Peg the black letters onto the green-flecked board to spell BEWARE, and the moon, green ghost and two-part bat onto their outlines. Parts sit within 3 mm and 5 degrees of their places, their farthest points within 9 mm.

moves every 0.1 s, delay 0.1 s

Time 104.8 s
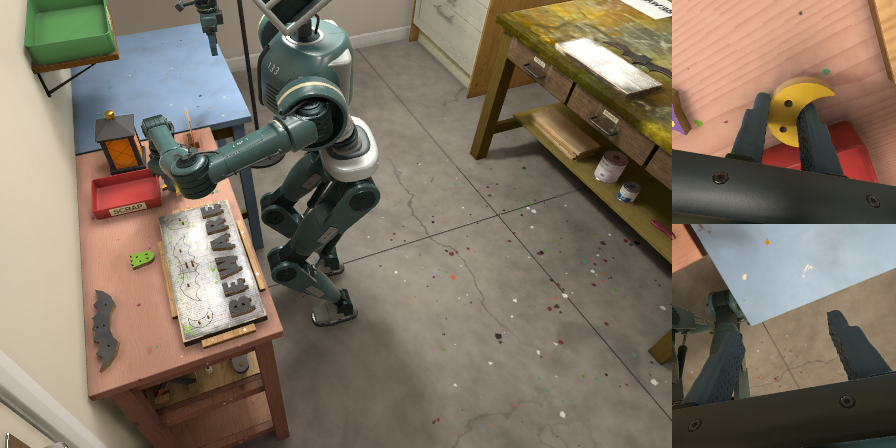C548 R399703631500600500480500598071e461629668 L381752512499600500464500407025e422683451

L519485451500526500500e532485460
L521486447499528499500
L521489446499529499500
L521492445499530500500
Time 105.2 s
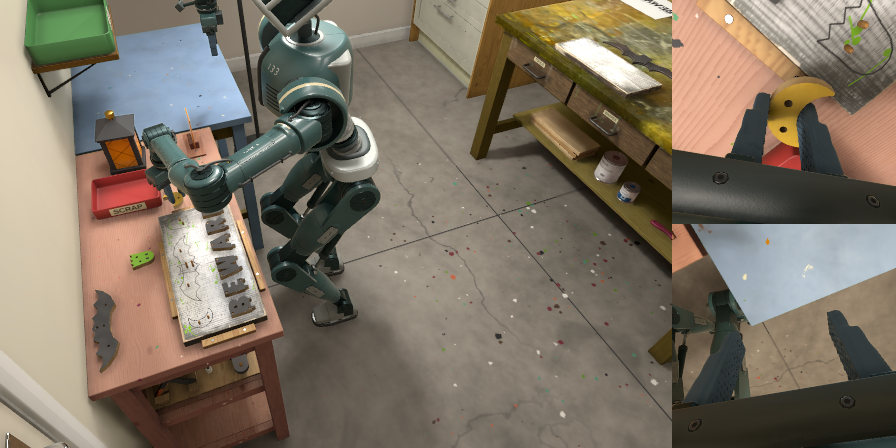C548 R399703631500600500480500598071e462630668 L388746495499600500437500423025e435678434

L521494444499530500500
L521497444499530499500
L521499445499530499500
L521500445499530500500
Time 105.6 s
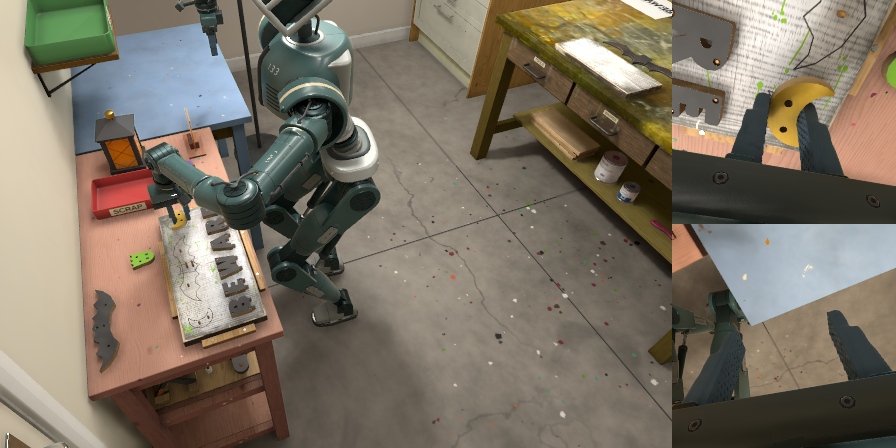C548 R399703631500600500480500598071e462630668 L398743468500600500407500462025e455676421

L521500445499531500500
L521501445499531500500
L520502445499530500500
L520503445499530499500
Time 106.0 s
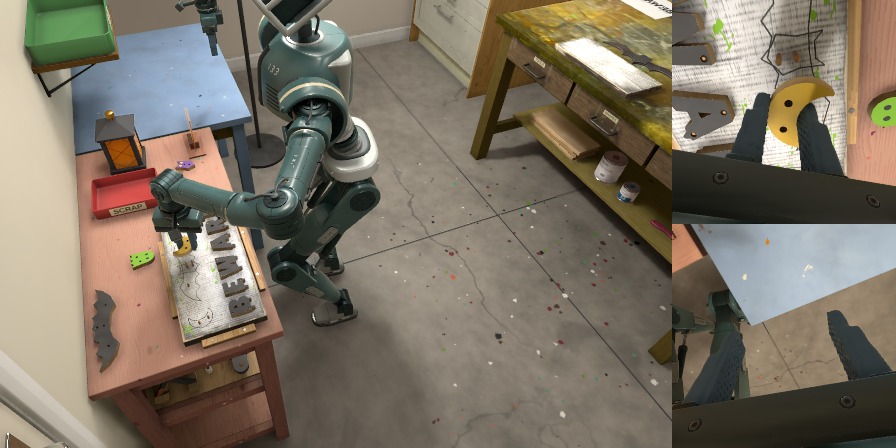C548 R399703631500600500480500598071e462630668 L408743444499600499400499507025e476675415

L520504445499531499500
L520505445500531500500
L520507446500530500500
L518508450499527500500
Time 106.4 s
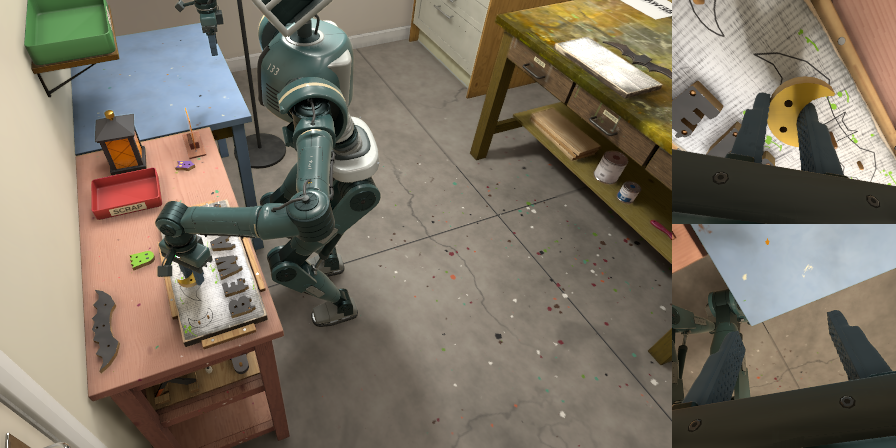C548 R399703631500600500480500598071e462630668 L415744423500600499411500545025e490675415

L516508456499524500500
L512506468499518500500
L507504480499512500500
L503502491499506500500
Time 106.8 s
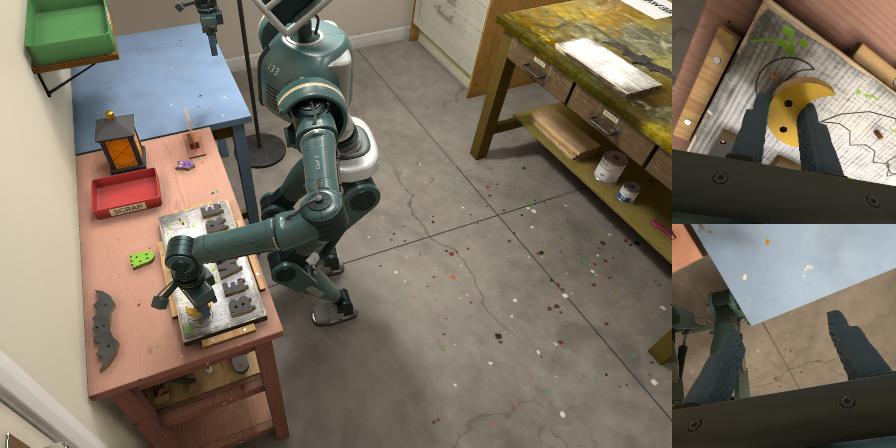C548 R399703631500600500480500598071e462630668 L424748402500600500435500576025e495675415

L501501497
hold
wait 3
L499500501
hold
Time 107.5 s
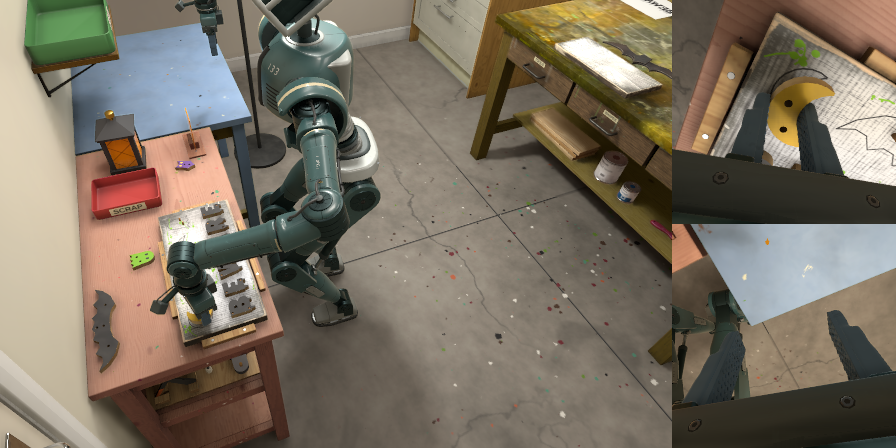C548 R399703631500600500480500598071e462630668 L424748399500600499440501580025e496675415

L500500501
hold
hold
hold
L499500499500501499500
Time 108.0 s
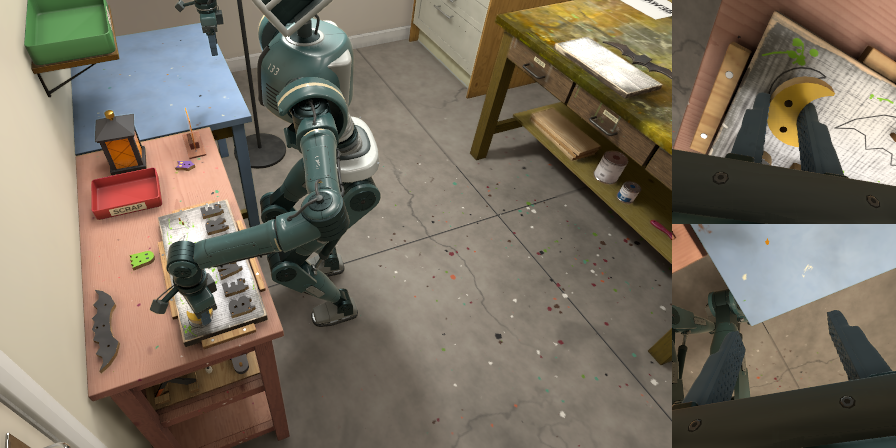C548 R399703631500600500480500598071e462630668 L424748399500600499440501580025e496675415

L499500497
L499501497500500499500
hold
L500503500
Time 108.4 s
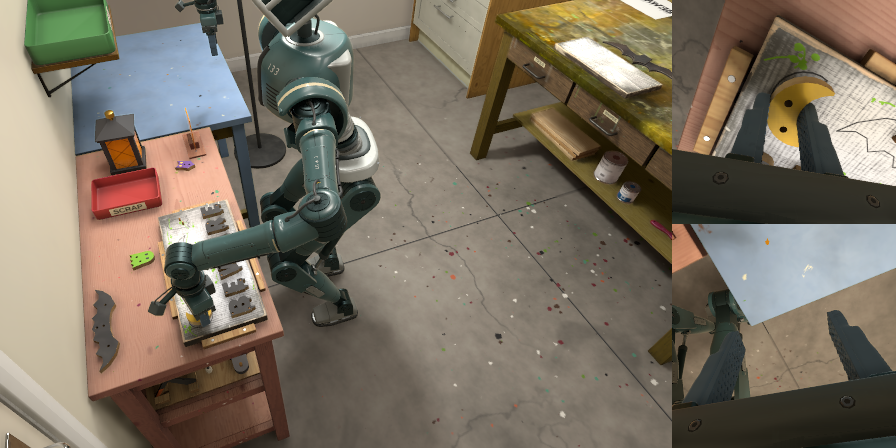C548 R399703631500600500480500598071e462630668 L424749399501600499440502580025e494676415

L500506500
L500510500
L500513500
L500516500
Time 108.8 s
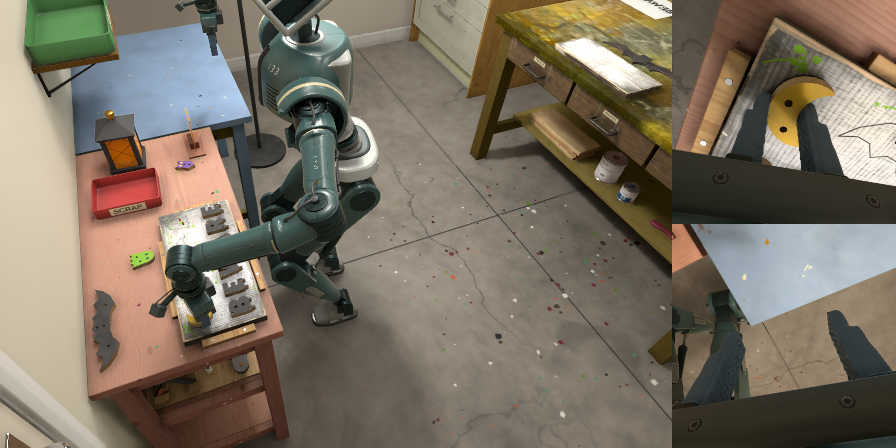C548 R399703631500600500480500598071e462630668 L424751399501600499440502580025e494676415

L500516500
L500517500
L500516500
L500511500
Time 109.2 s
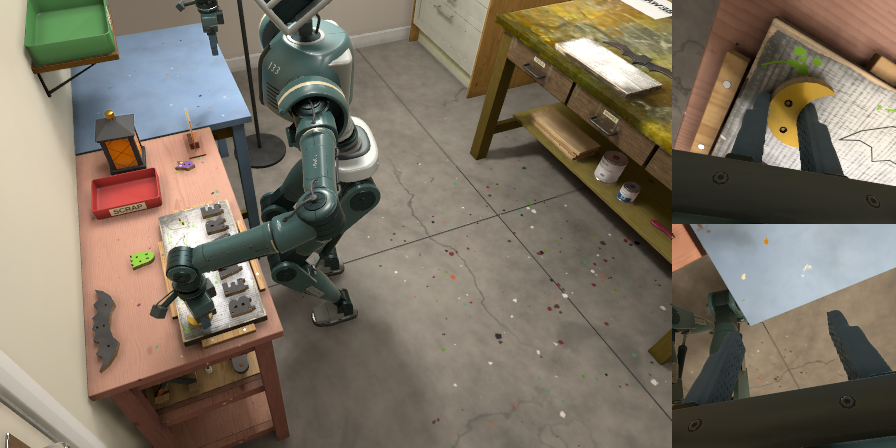C548 R399703632499600500480500598071e462629668 L424752399501600499440502580025e493676415

L500505500
L500504500
hold
hold
L500504500500500499510
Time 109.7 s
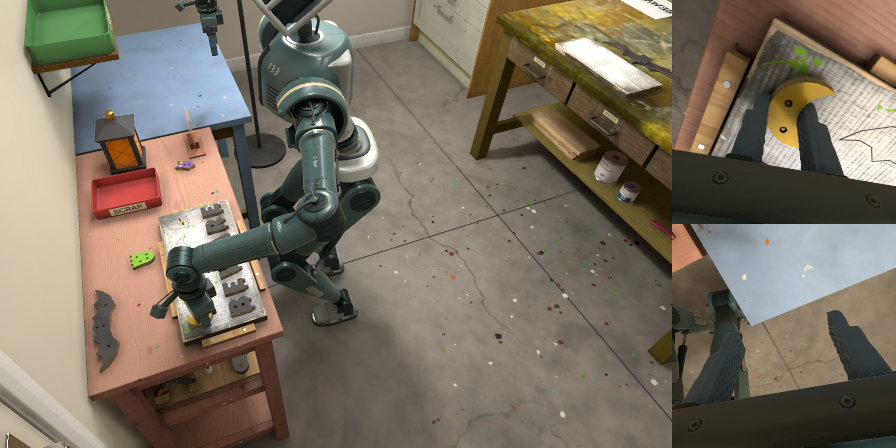C548 R399703631500600500480500598071e462630668 L424752399501600499440502580025e493676415

hold
hold
hold
L499501500
L499490500
